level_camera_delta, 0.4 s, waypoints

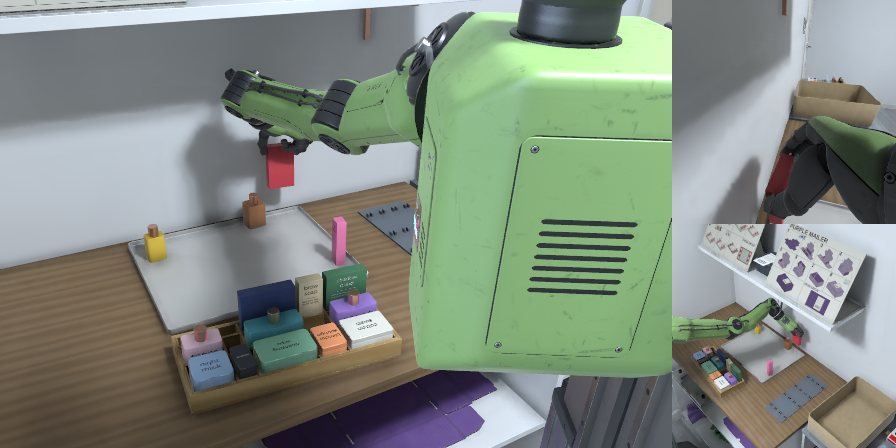R -109 489 1228, -21 86 47, 91 0 41, 53, tips 17 13 125, 21 81 126, 4 81 125, -10 40 66. Base. Camera 662, 1 48 88, 100 -2 0

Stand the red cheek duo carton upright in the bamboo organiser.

R500481499500499500485t500510500i500497500m500494499r500500500 B500500500
